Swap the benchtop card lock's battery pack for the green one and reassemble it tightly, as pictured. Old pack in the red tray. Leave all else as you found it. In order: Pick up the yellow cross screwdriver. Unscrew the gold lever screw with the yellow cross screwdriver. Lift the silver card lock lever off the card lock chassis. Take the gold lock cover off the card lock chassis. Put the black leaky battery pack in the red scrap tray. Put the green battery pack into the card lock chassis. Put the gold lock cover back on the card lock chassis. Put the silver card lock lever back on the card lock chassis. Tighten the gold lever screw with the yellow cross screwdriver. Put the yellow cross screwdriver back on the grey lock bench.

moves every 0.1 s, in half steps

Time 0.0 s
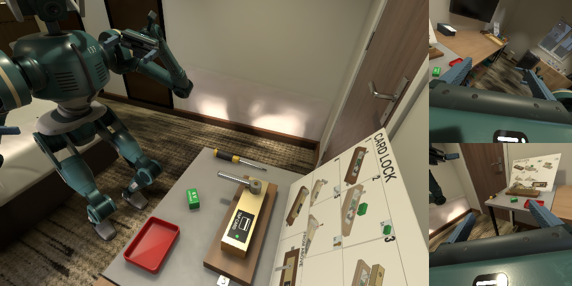C536 R374579355598508517518492402110e297628394 L435541417484506401405471513110e463603504

hold
B503500500
B512501499
B524502498
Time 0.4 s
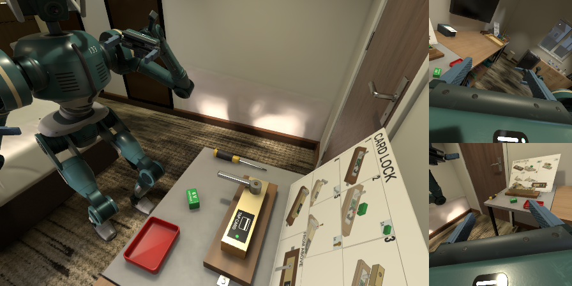C536 R376579354598508517518492402110e299628393 L437541416484506401405471513110e465603503

B536502498
B546502497
B554503496
B560504496
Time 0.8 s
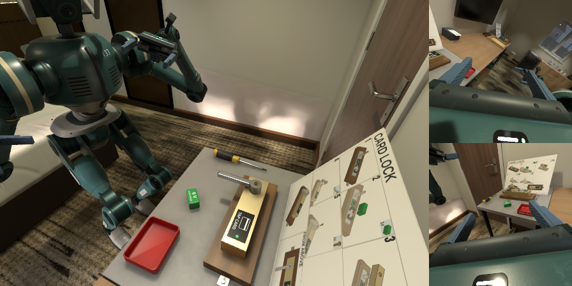C536 R393579343598508516517492402110e314628384 L454541404483506402405471514110e481603492

B564504496
B566504495
B565503495
B563503495
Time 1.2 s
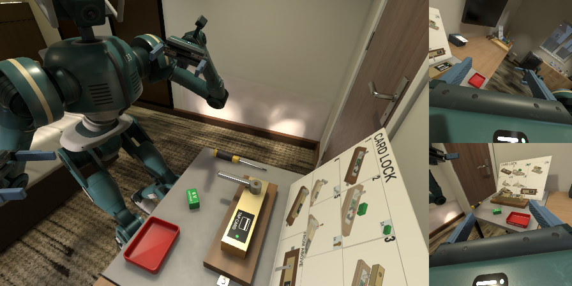C536 R416579328599508515515492401110e337628370 L478541388482506402406471515110e506602476

B557503496
B550503497
B540503497
B531502498
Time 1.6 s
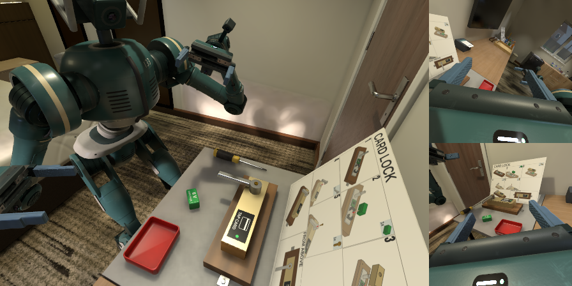C536 R432579317599508514514492401110e355628359 L495541376481507402406471517110e525603463

B520501499
hold
hold
hold
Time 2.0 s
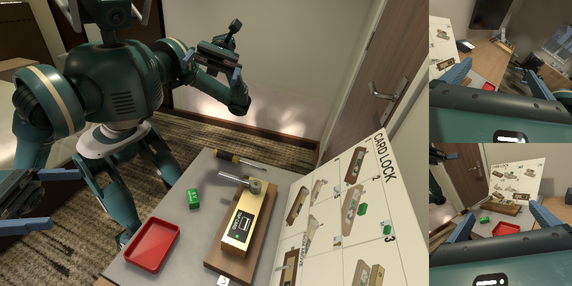C536 R435579315599508514514492401110e359628356 L497541375481506402406471517110e529603460

hold
hold
hold
R530506491497506503460 L517506512510500502460
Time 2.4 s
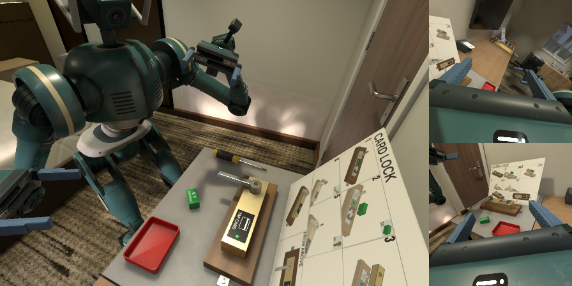C536 R435579315599508513514492401110e359628356 L497541375481507402406470516110e529603460

R564510477493510507460 L536512526521500505500
R594514468487512510460 L554518539530498508500
R611518463483514511460e527492433 L564520547534496509500
R620518463477516511500e540490426 L568520551535492511500
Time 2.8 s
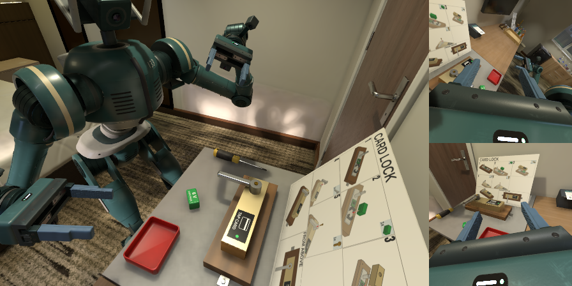C536 R456583308599516503506483402076e363627346 L510545384482527406408462507076e532596469

R622516463469516511500e551488426 L570520552532490511500
R621514467457516508500e561492436 L570520552529486511500
R619510474443518504500 L568522554527484510500
R609502487428522503500 L568520554522480512500
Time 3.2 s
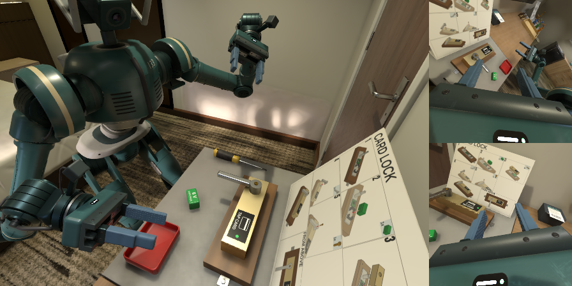C536 R482586302597519485497450414059e375625332 L524549395488545412411455489070e534590480

R595494501415522501500 L568520554521478513500
R572488517408520499500 L568518554519476515500
R549484531407516501500 L565518551515476513500e491488537
R532480545407510504500 L554514542511478512500
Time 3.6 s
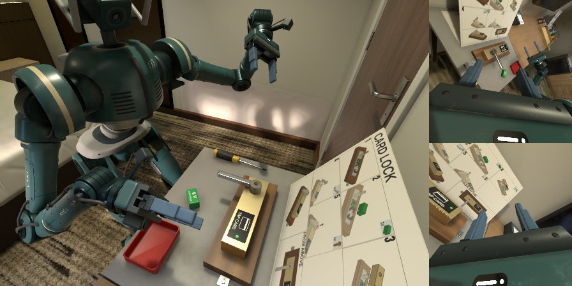C536 R496583306593503465489407465059e387629335 L539553406498556417420449468070e532587490

R521480557407504504500 L538512531507484510500
R511482567408496502500e469490491 L521506516504490504500
R504484571408488502500
R500486575409482501500
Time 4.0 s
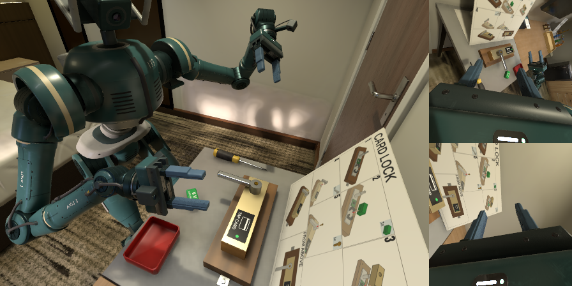C536 R499579320595482475491406533059e382627333 L543554409501558418424447462070e531586493

R497490581412476498500
R494494583414472497500
R492498585412468492500
R491502583415464490500
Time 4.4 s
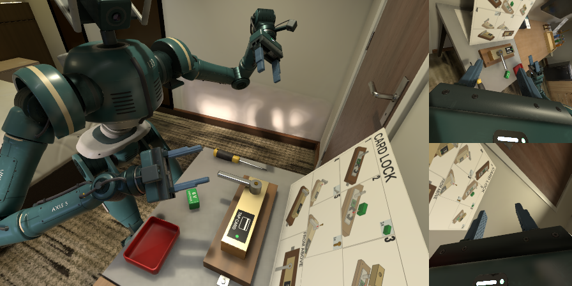C536 R497578338596474511475445580059e374616321 L543554409501558418424448462070e531586493

R490506582417462485500
R491508580420460483500
R491514580420460480500
R493518579420458477500e545444451
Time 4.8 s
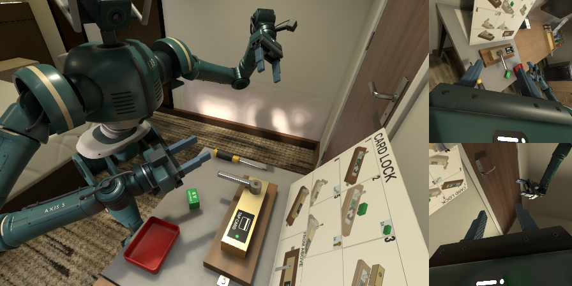C536 R495580356583481553447504585059e377601307 L543554409501558418424448462070e531586493

R493522576421458476500e556454460
R497528575421458476500
R500534572423458474500
R504538571421458476500
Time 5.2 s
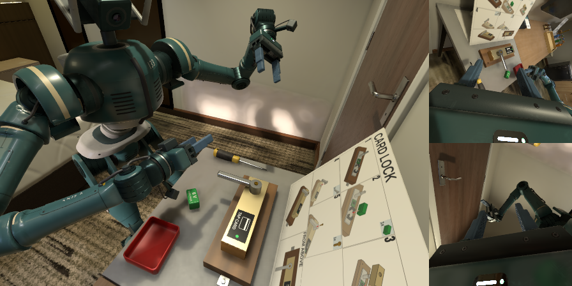C536 R495587373560507580431556546059e391592300 L543554409501558418424448462070e531586493

R507544568420460477500
R513550565418462478500
R516554563418462481500
R520556556417462488500
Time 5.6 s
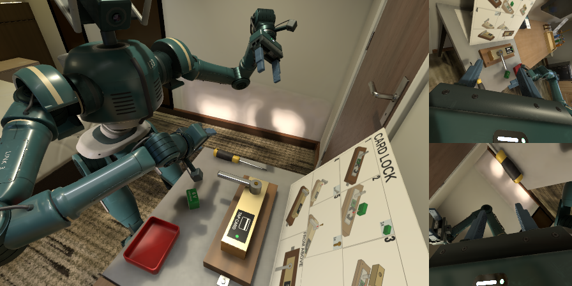C536 R498597387540549578437576485059e413580298 L543554409501558418424448462070e531586493

R523558553414464494500
R527560549412466501500
R529560547414466508500
R530560543416468517500
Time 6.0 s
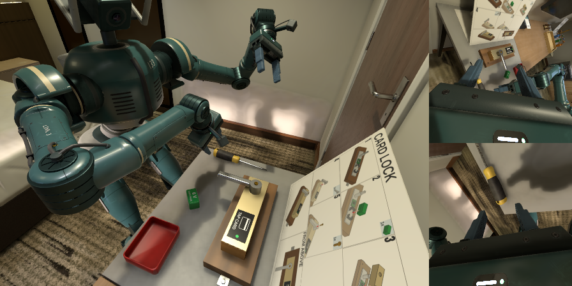C536 R504611398521589541448545428059e445563311 L543554409501558418424448462070e531586493

R527556540419470525500
R522542534436476525500
R514530529456482523500
R505516514477492514500
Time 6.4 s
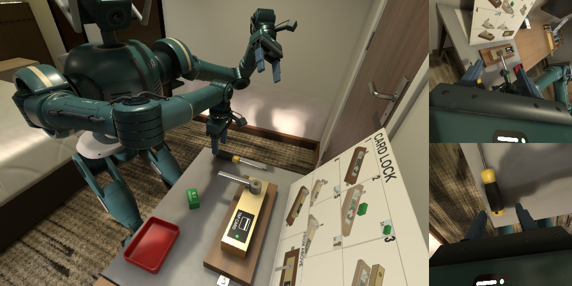C536 R508619405501600501457501410059e466553339 L543554409501558418424448462070e531586493

R503506506
R500500500500500500500
hold
R501500501
R516506496
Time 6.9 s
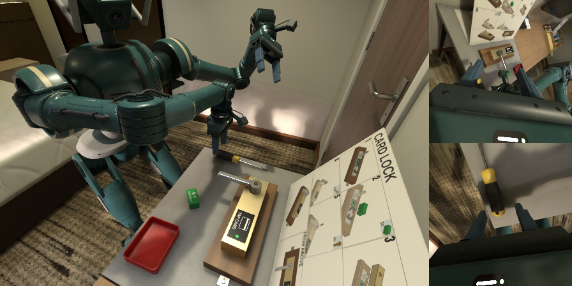C536 R508619405500600500457500410059e468553342 L543554409501558418424448462070e531586493

R533512491
R550516486
R557520484
R547532485
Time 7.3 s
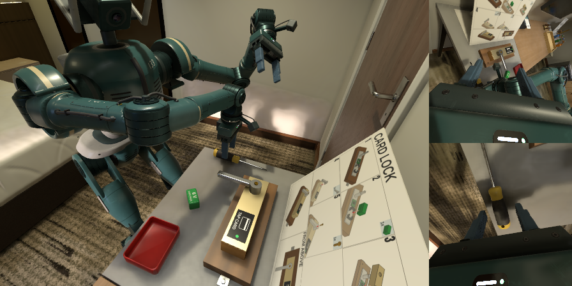C536 R518623402500600500457500410059e469556345 L543554409501558418424448462070e531586493

R527540491
R511538495
R504528499
hold
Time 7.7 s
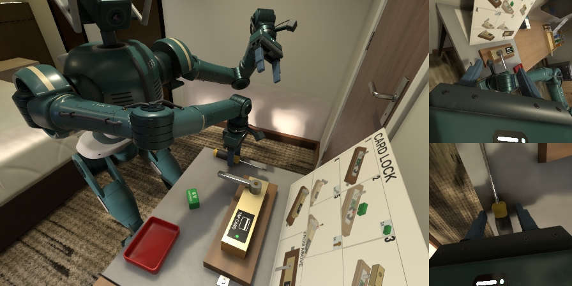C536 R521630401500600500457500410059e470561347 L543554409501558418424448462070e531586493

R500504500
R500500500
R500500500500502500460
R500500500500500500460
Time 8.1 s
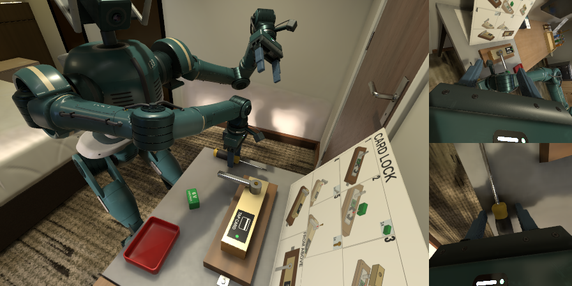C536 R521631401500600500456500410053e470561347 L543554409501558418424448462070e531586493

R500500500500500500460
R500500500500500500460
R500500500500500500460
hold
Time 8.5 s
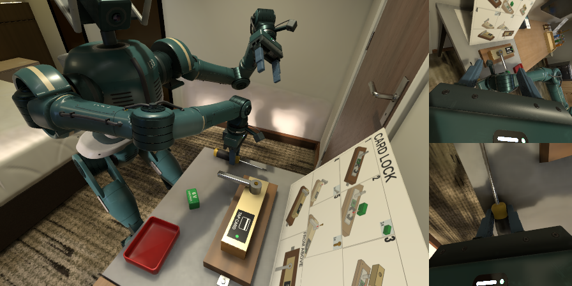C536 R521631401500600500457500410027e470561347 L542554409501558418424448462070e531586493

hold
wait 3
R500488500
R500474500
R500452500
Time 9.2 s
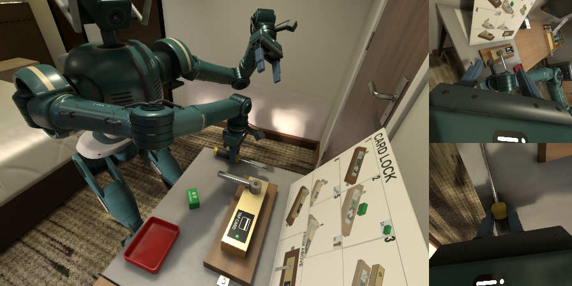C536 R521628401500600500457500410027e470560347 L543554409501558418424448462070e531586493

R499436496501504499500
R499434473509520489500
R500444445516538479500
R499448429520546475500
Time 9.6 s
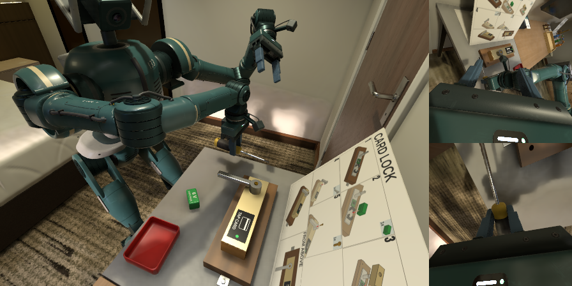C536 R521615395509599505445509417027e465553337 L543554409501558418424448462070e531586493

R497448431523548475500 L497500497
R499448432527548477500 L486502480499498501500
R499448432529546478500 L473502454
R497448431530544479500 L459504431500496503500
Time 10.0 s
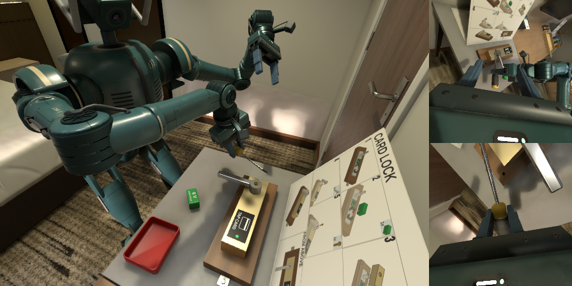C536 R521604380530594518424535446027e451550317 L540555404501557418425447462070e532586490

R499446432533542482500 L449506418
R499446432536542482500 L444506412500496503500e521496424
R497446431539542482500 L443506411500494503500e519496413
R497446431541540485500 L443504411500494503500
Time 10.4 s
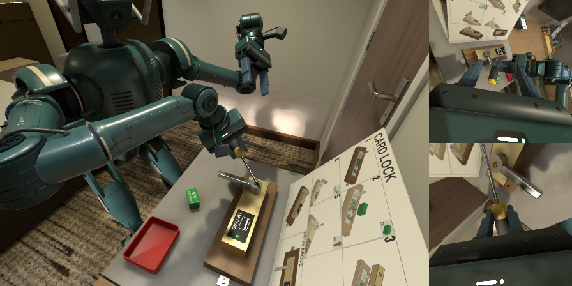C536 R521592365550582528419556483027e433552303 L528556386503558418427445459070e537585475

R497446431543536487500 L445504414499496501500
R499444432543534487500 L451506420499496501500
R497446433544532488500 L456508425499496501500
R497456445538524491500 L475522433
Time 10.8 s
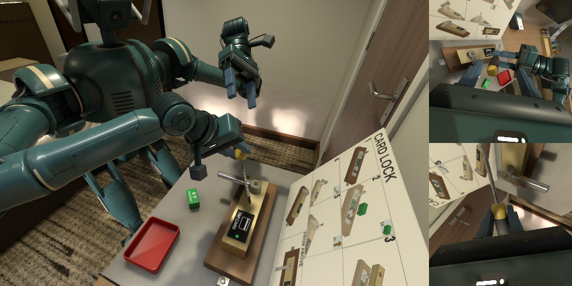C536 R520580350566565538425562524027e417557296 L517557368505557418429445456070e538582457

R498468460527516494500 L494536439
R500484480514510497500 L504534452
R500494494504504499500 L504524466
L502514482
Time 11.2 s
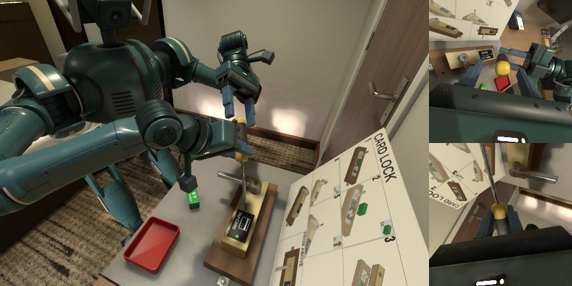C536 R520576344571558540429560538027e412559295 L517564357505557418429444456070e536586451

R500500500
hold
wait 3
R499500501
hold
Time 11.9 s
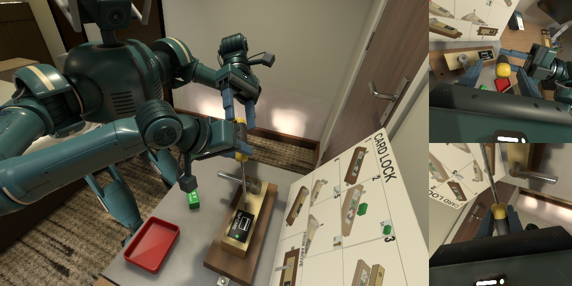C536 R520576344571558540429560538027e412559295 L517564357505557418429444457070e536586451

hold
hold
L497508489
L495516474500500500485
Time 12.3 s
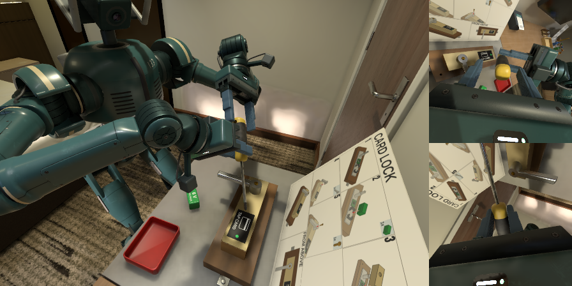C536 R520576344571558540429560538027e412559295 L516565355505557418429444457070e536586450

R500500500 L495522463
L497524462
L498522469
L500516477
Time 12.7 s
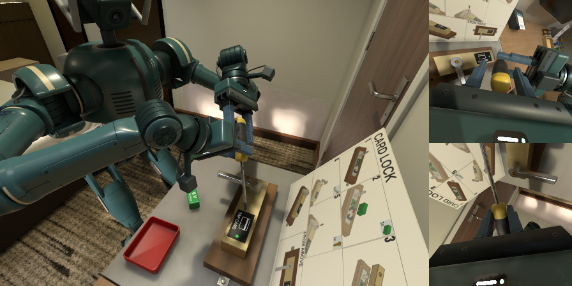C536 R520576344571558540429560538027e412559295 L516570348505557418429444457055e534588446

hold
L500502497
hold
L500500500500500500460
L500500500500500500460
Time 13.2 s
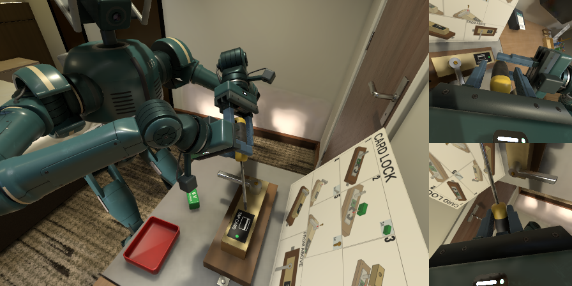C536 R520576344571558540429560538027e412559295 L516571347505557418429444457054e534589445

L500500500500500500460
L500500500500500500460
L500500500500500500464
hold
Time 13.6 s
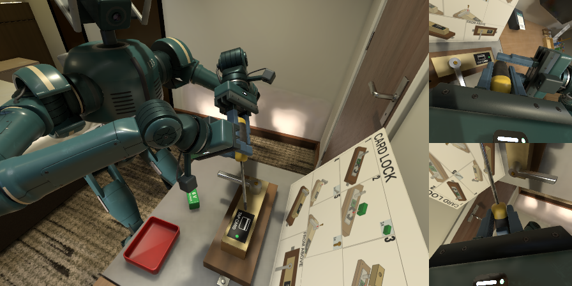C536 R520576344571558540429560538027e412559295 L516571347505557418429444457029e534589445

hold
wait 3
R500500500500500500525
hold
hold
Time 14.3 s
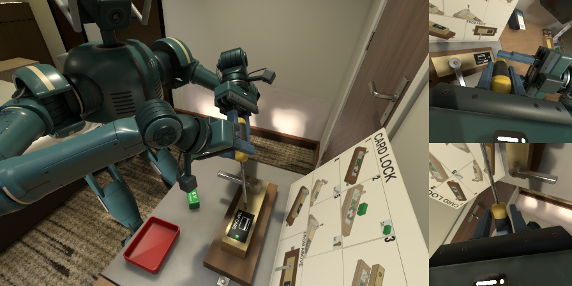C536 R520576344571558540429560538042e412559295 L516571347505557418429444456029e534589445

hold
hold
L500498500
R492492497
R478480488
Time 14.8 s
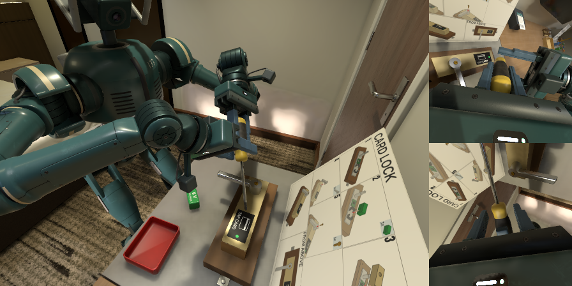C536 R519576344571558540429560538052e411559295 L516571347505557418429444457029e534589445

R459470478
R447464471
R452474474490492493500 L503498500504508490500
R473494487472476482500 L507496502512522469500
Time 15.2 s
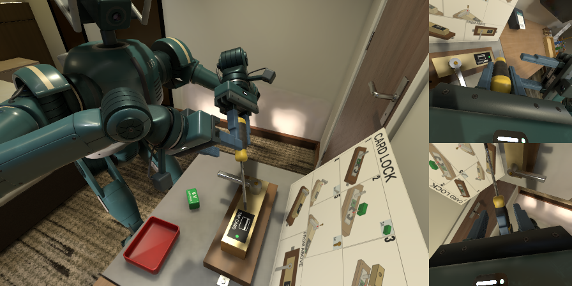C536 R509569339571558540430563535052e401558294 L516570347505558419427447458029e534588445

R493514498459466478500 L513494502521540450500
R501522501455464474500 L516492502527558436500
R503526503454464472500 L516490502531570429500
R506530503454464472500 L517490503531576429500
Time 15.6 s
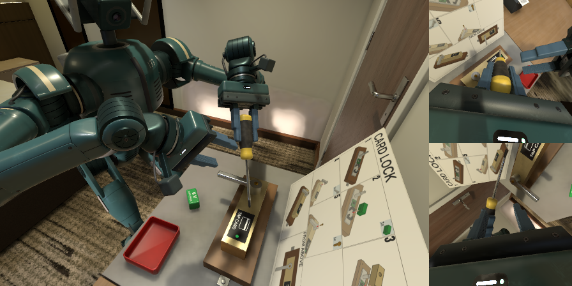C536 R509573339572557539440580494052e400561294 L519569347504571429401492487029e537575443

R507530504455464474500e503510500 L517490503531580431500
R507530504454464475500 L517490503531582437500
R508530506452464474500 L515490505530584441500
R510534507454464472500 L515488505528588445500
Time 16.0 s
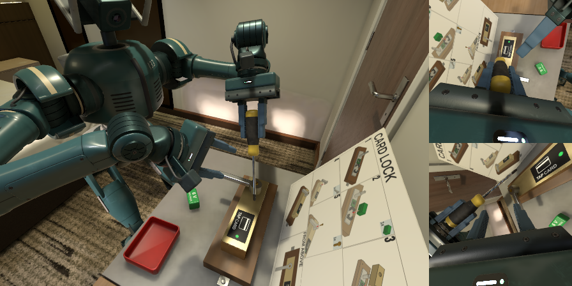C536 R510579340572557539463580453052e401564294 L522567348503584446419534547029e537563439

R511536509455466474500 L517488503529592450500
R514540509452466474500 L517488503531596454500
R518542510452466474500 L515490505531598460500
R520544512452466474500 L515488505528600465500e482444476
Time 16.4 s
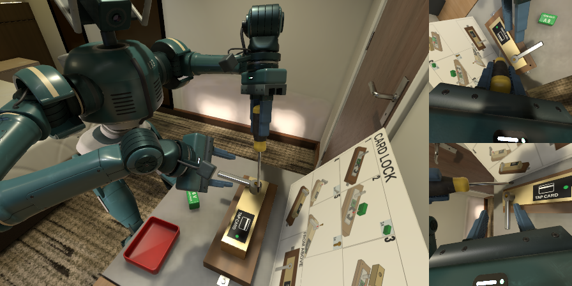C536 R513588342574556538494562421052e403568294 L526565349502594465483535592029e534552433

R520544512454466475500 L514488503528600471500e478434477
R521542510452466474500 L515490505527602474500e474434475
R522544512452466476500 L513500505527604479500e471446475
R522542512451466475500 L508508506526606486500e471458470
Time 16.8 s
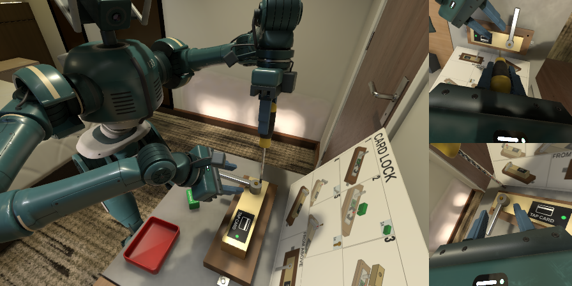C536 R518597344575555537524529407052e407572295 L529564350501599485557512581029e529539428

R518538510457470478500 L504514504523594492500e472470471
R513530507466476482500 L501516504518574496500e479484476
R508518506480484488500 L501512504511548497500
L500506503
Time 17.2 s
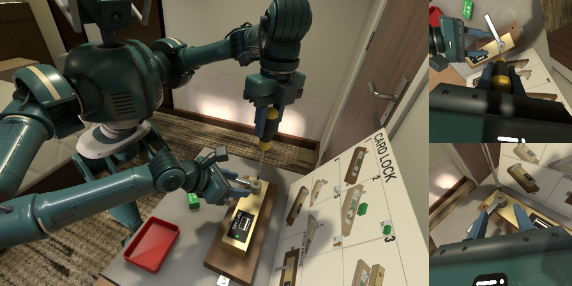C536 R521604346575554537543501410052e410574296 L530567351500600499592500540029e525535423

R500502500 L500502500501504499500
hold
hold
L498510504
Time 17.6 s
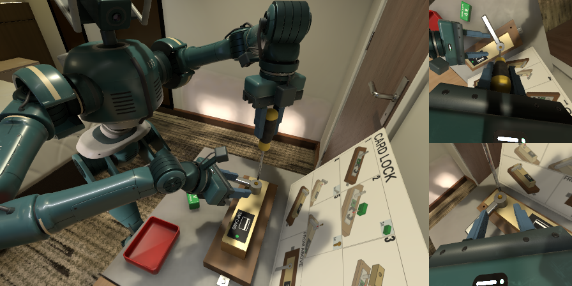C536 R521604346575554537544500410052e410574296 L530567351501600500592500538029e524536422

L498520507
L500522506501502501500
L500516503
L500514500
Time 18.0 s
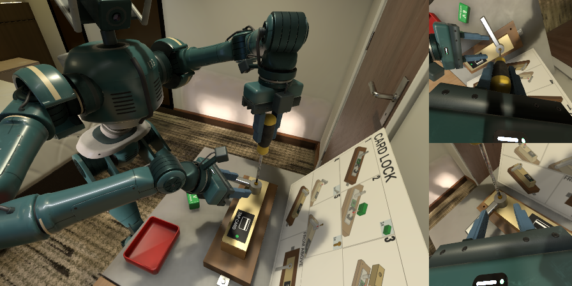C536 R521604346575554537544501410052e410574296 L530571352500600500593500538029e526538424

L500514500500492500500
L500512500500450500500
L499512499501406501500
R501502499499500501500 L497512497501386501500
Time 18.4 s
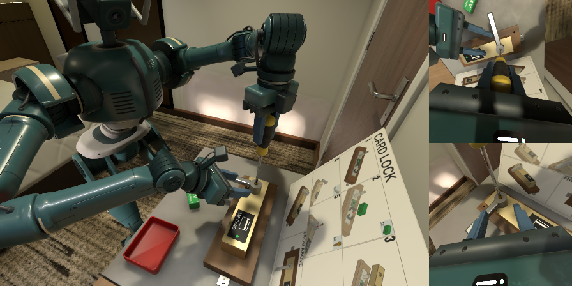C536 R521604346576554537544500410052e410574296 L529571352500600500574500567029e527538424

L497512497501380501500
L499510496501380501500
L499510496501380501500
L499510496501382501500
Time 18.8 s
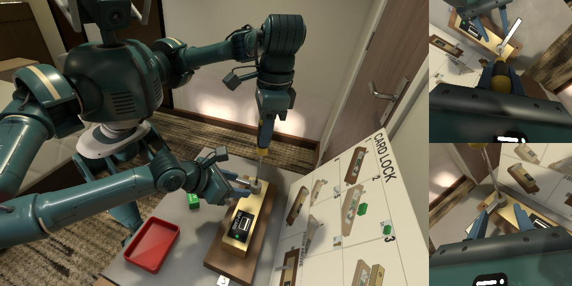C536 R521604346575555537544500410052e411574296 L529572351500600499496501600029e526537424

L500510494501380501500
L502510496501380501500
L502510496501380501500
L503510497501378501500e496490498
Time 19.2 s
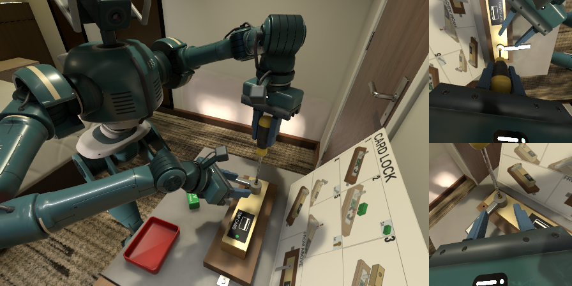C536 R521604346575555537544500410052e411574296 L529572350501600499428501569029e525535424

L503510497501378501500e494488500
L503510497501380501500
L504510499501382501500
L504510499501382501500
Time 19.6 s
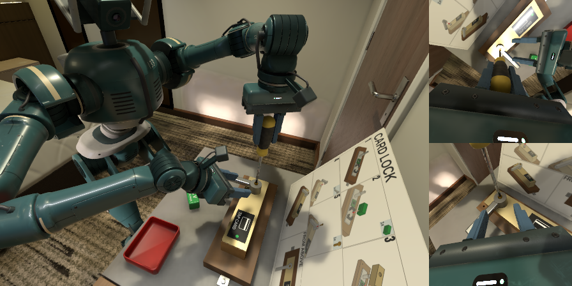C536 R521604346575555537544500410052e411574296 L530572350501600500403501477029e524533424

L504510499501380501500
L503510500501380501500
L501510501501378501500
L503510503501380501500
